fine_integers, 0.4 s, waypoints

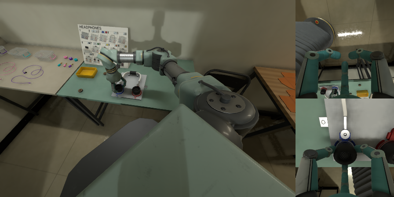R 565 -192 46, 0 0 -100, -99 -16 0, 50, tips 0 -32 145, 29 17 145, -28 17 145. L 313 371 200, 0 0 -100, 42 91 0, 22, tips 0 19 133, 17 -10 132, -17 -9 133. Base. Head -41 55. Camera 78 -46 582, 43 -37 -82, -66 -75 0
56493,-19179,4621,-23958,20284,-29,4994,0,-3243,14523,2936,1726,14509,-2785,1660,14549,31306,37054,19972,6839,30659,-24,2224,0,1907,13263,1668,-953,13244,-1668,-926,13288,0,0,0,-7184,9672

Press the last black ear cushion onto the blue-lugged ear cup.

56404,-19186,2969,-23996,20314,11,3559,0,223,12798,-1207,-662,11690,1330,-843,11696,31410,37049,19931,6978,30609,-27,2236,0,1814,13266,1677,-958,13238,-1642,-912,13279,-2,-26,-1,-7163,9672
